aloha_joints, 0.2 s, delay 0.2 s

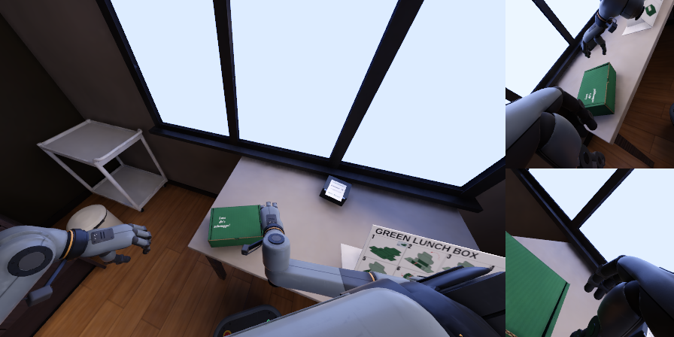R joints -3 43 -59 120 -39 -76 85, 422 -154 926, 30 -16 -94, 93 -18 33, 56, tips 17 10 124, 27 83 125, 6 83 125, -16 82 121. L joints -23 59 9 139 82 -71 -38, 369 267 1030, 0 1 -100, -40 92 1, 31, tips 16 -23 123, 26 -70 124, 6 -71 125, -15 -71 121. Torso joints 792. Base. Head -14 46. Camera 128 -21 1548, 67 -17 -72, -25 -97 0
[-0.400, 1.026, 0.161, 2.423, 1.432, -1.240, -0.656, 0.32, 0.016, -0.023, 0.123, 0.026, -0.070, 0.124, 0.006, -0.071, 0.125, -0.015, -0.071, 0.121, -0.049, 0.754, -1.030, 2.101, -0.682, -1.335, 1.489, 0.59, 0.017, 0.010, 0.124, 0.027, 0.083, 0.125, 0.006, 0.083, 0.125, -0.016, 0.082, 0.121, 0.792, 0.000, 0.000, 0.000, -0.251, 0.801]

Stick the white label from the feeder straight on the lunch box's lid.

[-0.399, 1.027, 0.160, 2.425, 1.430, -1.240, -0.653, 0.32, 0.016, -0.023, 0.123, 0.026, -0.070, 0.124, 0.006, -0.071, 0.125, -0.015, -0.071, 0.121, -0.049, 0.753, -1.030, 2.101, -0.683, -1.337, 1.487, 0.50, 0.017, 0.019, 0.123, 0.026, 0.076, 0.124, 0.006, 0.079, 0.124, -0.016, 0.081, 0.121, 0.792, 0.000, 0.000, 0.000, -0.251, 0.801]
